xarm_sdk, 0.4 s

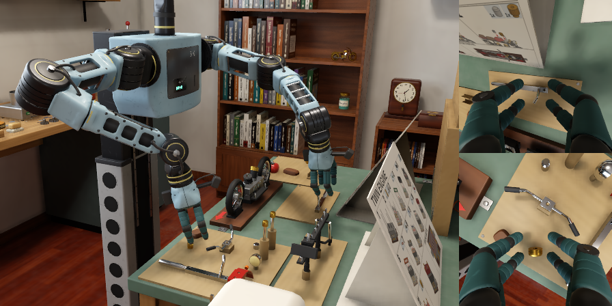R 324 -336 852, 22 13 -97, 54 -84 0, 37, tips 19 -27 131, 19 27 131, -19 27 131, -19 -27 131. L 564 17 891, 14 31 -94, 4 -95 -31, 36, tips 19 26 131, 19 -26 131, -19 -25 131, -19 25 131. Base. Camera 803 -1242 1370, -38 88 -29, 91 40 2
right.set_servo_cartesian([323.7, -336.1, 852.0, 179.7, -14.9, 32.8])
right.set_gripper_position(280)
right.move_thumb(18.6, -26.6, 131.0)
right.move_index(18.6, 26.5, 130.8)
right.move_middle(-18.6, 26.6, 131.3)
right.move_ring(-18.6, -27.2, 131.3)
left.set_servo_cartesian([563.7, 16.5, 891.3, -161.8, -8.2, -0.4])
left.set_gripper_position(271)
left.move_thumb(18.6, 26.1, 130.5)
left.move_index(18.6, -25.8, 130.8)
left.move_middle(-18.6, -25.5, 131.1)
left.move_ring(-18.6, 25.1, 131.1)
base.move(0.0, 0.0, 0.0)

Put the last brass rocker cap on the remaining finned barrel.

right.set_servo_cartesian([320.1, -335.5, 859.5, 180.4, -36.4, 32.9])
right.set_gripper_position(283)
right.move_thumb(18.4, -26.4, 130.4)
right.move_index(18.6, 26.9, 130.8)
right.move_middle(-18.6, 26.1, 131.0)
right.move_ring(-18.6, -27.7, 131.9)
left.set_servo_cartesian([563.6, 16.4, 891.3, -161.8, -8.2, -0.4])
left.set_gripper_position(269)
left.move_thumb(18.6, 25.9, 130.5)
left.move_index(18.6, -25.5, 130.7)
left.move_middle(-18.6, -25.3, 130.7)
left.move_ring(-18.6, 25.4, 131.1)
base.move(0.2, -0.1, 0.0)
